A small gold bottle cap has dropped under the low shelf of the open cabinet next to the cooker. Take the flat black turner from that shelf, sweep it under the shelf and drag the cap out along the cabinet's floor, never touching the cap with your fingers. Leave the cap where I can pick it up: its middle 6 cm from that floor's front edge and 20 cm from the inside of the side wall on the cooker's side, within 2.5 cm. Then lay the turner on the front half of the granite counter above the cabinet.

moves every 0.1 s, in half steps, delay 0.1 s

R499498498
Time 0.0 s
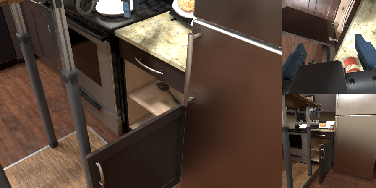C536 R490621580501600501539499592094e497579667

R503500488495498504500
R508506471489494511500
R511510441482492519500
R511510406473488528500
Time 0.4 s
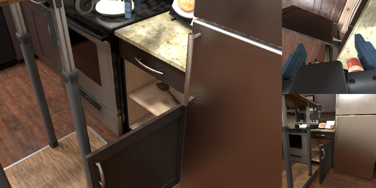C536 R492623576495600495536506593094e499581667

R504504381469486532500e555550443
R496498370470486530500e556546432
R487492364473486528500e553538421
R482488368474486525500e545534418
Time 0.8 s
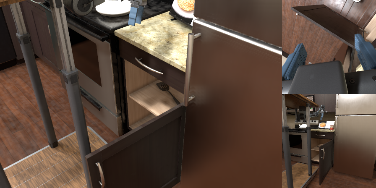C536 R493624550475593473522533592094e510590655

R477486369475488527500
R477484369475488527500
R476482367475488527500
R475482368476488528500
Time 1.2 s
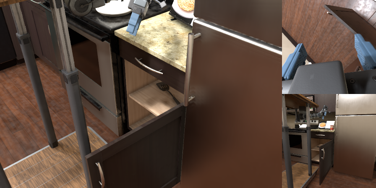C536 R489621521461580454506552585094e520597637

R474482371477490530500
R475482368476488531500e518554411
R477480369474488532500e512562410
R477480369473488533500
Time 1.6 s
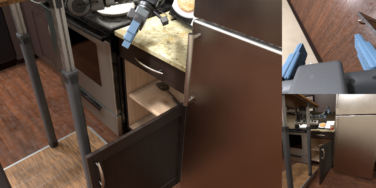C536 R485618493450561438486565575094e525606617

R480480369474486535500
R482480371472486536500
R486478373471486537500
R489480380471484537500e475588411
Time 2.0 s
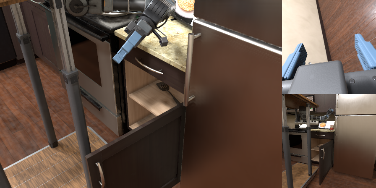C536 R481615464443533424462571559094e525620596

R493480389472484539500
R498482398472484539500
R505484411473482541500
R510488424475480539500
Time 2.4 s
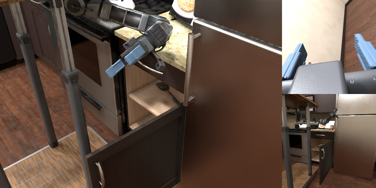C536 R481612440448500415436566539094e518638577

R514494439475478539500
R515498453476476538500
R518504471478474540500
R520508487480474540500
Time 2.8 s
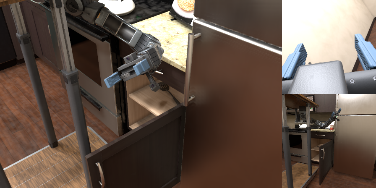C536 R485611428466471410415549517094e507657566

R524514505483474541500
R529518521485472539500
R531524537486472538500
R530530550488470540500
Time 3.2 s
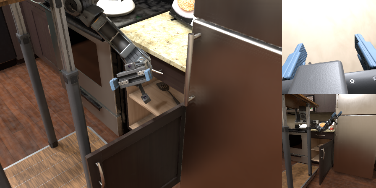C536 R491616430495454411403523494094e494675565

R529538558490470540500e454566535
R529544564495470539500e458560540
R528550569498470540500e450560540
R526558571502470539500e445558540
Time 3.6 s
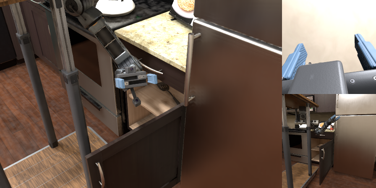C536 R497625443529453417405492471094e484689572

R524566575505470539500e442554539
R524572577508472540500
R524574580512472539500
R520578583514472537500
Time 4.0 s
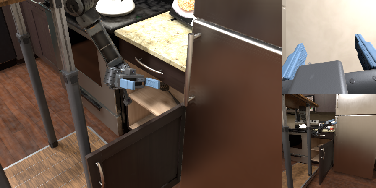C536 R503641459558470424419468451094e472701581

R518582589515472539500
R519582594515472539500
R519582597516472538500
R517582601516474538500
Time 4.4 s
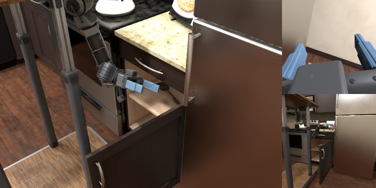C536 R507659479577497437443454432094e456710590

R515582605516474538500
R513584606518472537500
R510582608520472535500
R505578609517472535500
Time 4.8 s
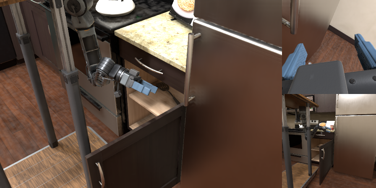C536 R510678502585527454471451418094e438715596

R502576612516472533500
R499574614517472532500
R494570618516470531500
R490566619516470531500
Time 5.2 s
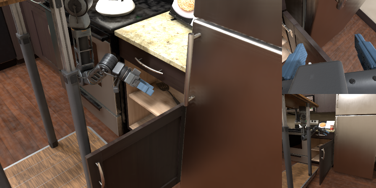C536 R510695527582553476501457410094e422717600

R484562618516470531500
R480558619516468528500
R475556622516468528500
R472552622516468528500
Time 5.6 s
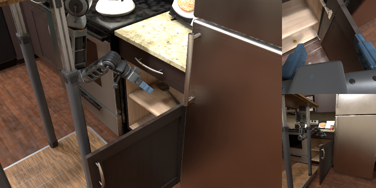C536 R506709553570571500530471409094e408715602

R470550622516466528500
R465550622519466528500
R471538600515472523500
R479524569509480516500
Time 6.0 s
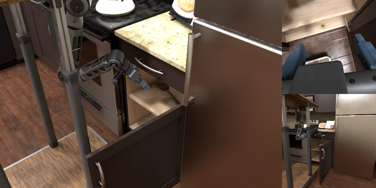C536 R499721579551583524554490417094e397713601

R491510537506488508500
R495502514
hold
hold
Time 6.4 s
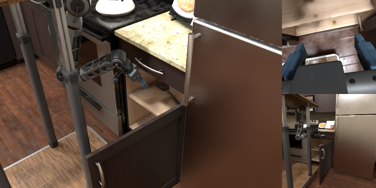C536 R497724586545584530561496421094e396712600

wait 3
R499496498
R499494498
hold
hold
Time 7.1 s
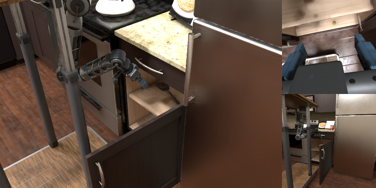C536 R497723586545584530561496421094e396713600

hold
R500500500
R500506500e500508497
R499516498e500518497
R499524498e502528499
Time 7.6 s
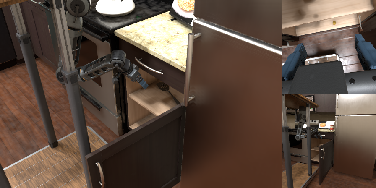C536 R497725586545584530561496421094e396713600

R499532498e503536500
R499540498e500542500
R499546498e497542500
R498548501e494540499
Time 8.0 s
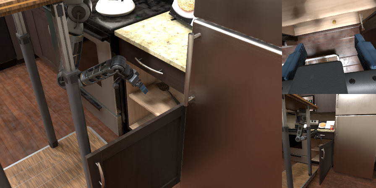C536 R497733586545584530561496421094e396721599

R498548501e496540501
R499542498e500542500
R499538498e502542499
R499538498e502542499
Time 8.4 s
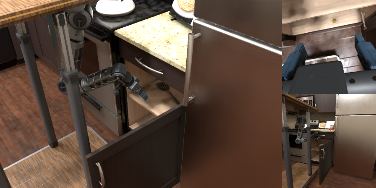C536 R497744586545584530561496421094e395730600

R499540498e500542500
R499540498e500542500
R500538500e503542500
R500540500e502542499
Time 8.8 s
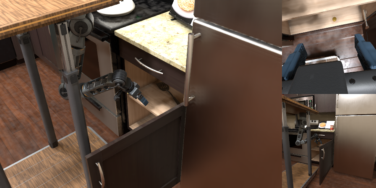C536 R497753586545584530561496421094e395739599

R499538498e502542499
R497538500e500542500
R498540501e500542500
R500538500e503542500
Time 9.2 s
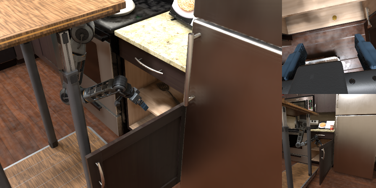C536 R497762586545584530561496421094e395748599

R499538498e503542500
R499540498e502542499
R499540498e502542499
R500540500e500542500
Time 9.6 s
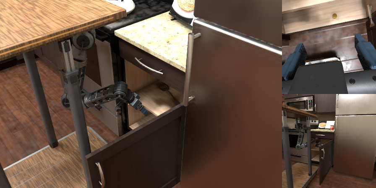C536 R497771586545584530561496421094e395757599

R500540500e500542500
R499540498e500542500
R499538498e500542500
R498538501e502542499
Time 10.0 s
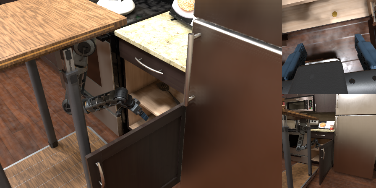C536 R497781586545584530561496421094e395767599

R498538501e503542500
R499534498e504544499
R499528498e509544498
R500518500e507532500
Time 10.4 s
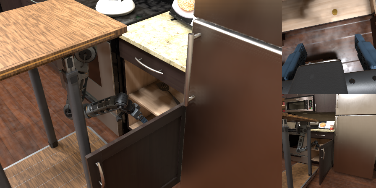C536 R497789586545584530561496421094e395776599

R500510500e503514500
hold
hold
hold
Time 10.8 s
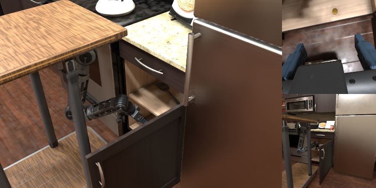C536 R497791586545584530561496421094e396781600

hold
R515496519502494496460
R534494542504488492460
R557492565506482485460
R572488584510480480461
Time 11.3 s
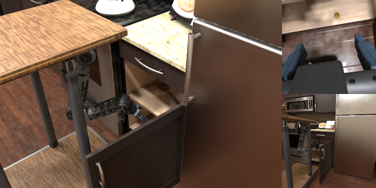C536 R501791590546583533564495423091e398781599

R578488592510478477500
R582488594510476477500
R582490591510472477500
R582490588510470480500
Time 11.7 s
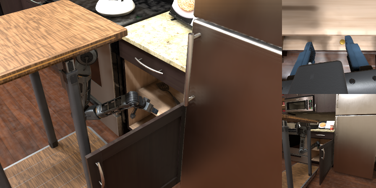C536 R517789610551572547575490435055e407783600

R579492580506466485500
R577498574501462489500
R569502561496460495500
R559504548492458503500
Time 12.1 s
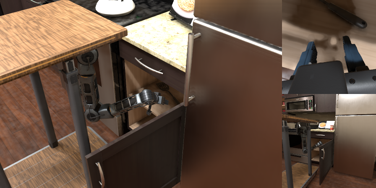C536 R535788628544564563588483455052e426785604

R550504532490458507500
R543506523487460510500
R541508517484460509500
R537508512484460509500
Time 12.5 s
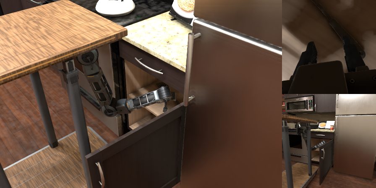C536 R546790637520570568598485487052e451781611

R532506508486464511500e585466506
R526504508487470510500e569468482
R526504505489472509500e561470461
R525504503490472507500e559466452
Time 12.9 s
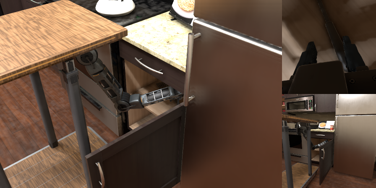C536 R553792640496578563599492515052e470774612

R523504500490474507500e554466459
R518504501491480504500e544470472
R513502500494488502500e528480484
R504498499498494501500
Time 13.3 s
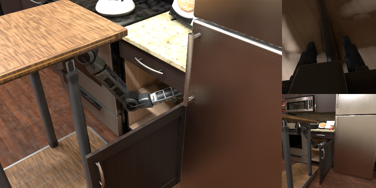C536 R558794640481582554594500534052e482767604

hold
hold
hold
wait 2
R498496501
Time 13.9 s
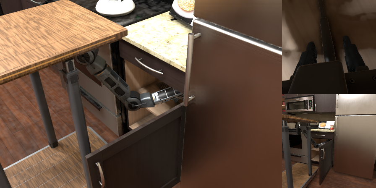C536 R559794640479582553593500537052e484765603

hold
R498496501
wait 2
R498498501
R496500505
R494500509
R494500509
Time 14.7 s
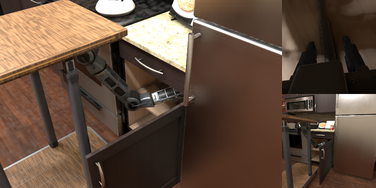C536 R559795641479582553593500537052e483766603

R494500509
R494500509
R494500509
R493500508500502500500
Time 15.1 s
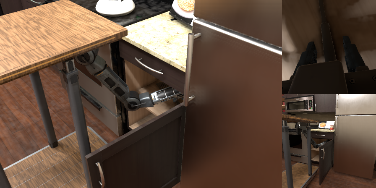C536 R558796643479582553593500537052e482767604

R493500508
R495502506
R498506504
R498508501
